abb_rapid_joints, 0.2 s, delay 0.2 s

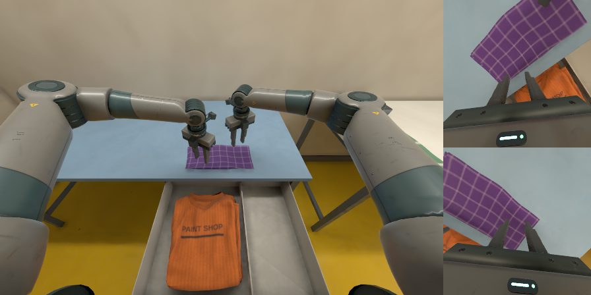R joints 90 20 -97 82 -93 81 34, 697 -84 899, 7 -1 -100, 46 -89 4, 44. L joints 95 27 -105 107 85 -76 50, 586 91 900, 9 1 -100, -51 -86 -5, 44. Torso joints 694. Base. Head 0 45. Camera 138 0 1421, 70 0 -71, 0 -100 0
T_ROB_R: MoveAbsJ [89.6,20.5,-97.0,81.5,-93.4,81.1,33.9], vmax, fine, tool0;
T_ROB_R: g_MoveTo 43.8;
T_ROB_L: MoveAbsJ [95.3,26.9,-104.9,107.1,85.2,-76.3,50.2], vmax, fine, tool0;
T_ROB_L: g_MoveTo 44.1;
Set_torso [694.0];
Set_base [0.0,0.0,0.0];
Set_head [0.0,44.9];

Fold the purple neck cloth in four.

T_ROB_R: MoveAbsJ [87.0,10.2,-96.4,66.0,-91.5,81.8,45.9], vmax, fine, tool0;
T_ROB_L: MoveAbsJ [91.9,19.8,-103.8,98.2,87.9,-76.6,68.2], vmax, fine, tool0;
Set_torso [695.9];
